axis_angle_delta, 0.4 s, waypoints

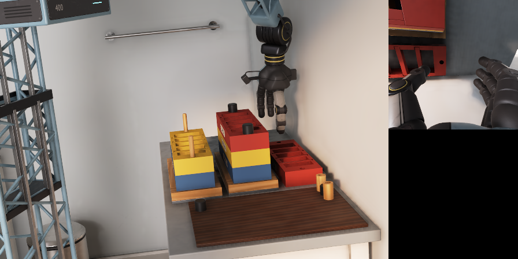R 637 340 113, -8 14 -99, -41 90 16, 110, tips 0 -68 176, 30 66 178, 0 66 178, -30 65 178. Base. Camera 1042 -1423 537, -35 91 -24, 94 34 -9

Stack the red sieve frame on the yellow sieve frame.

position: 0.0 0.0 -3.0; rotation: 0.58 -0.81 0.09 0.8; gripper: 10.9; thumb: 0.0 0.1 0.0; index: 0.0 0.0 0.0; middle: 0.0 0.0 0.0; ring: 0.0 0.0 0.0
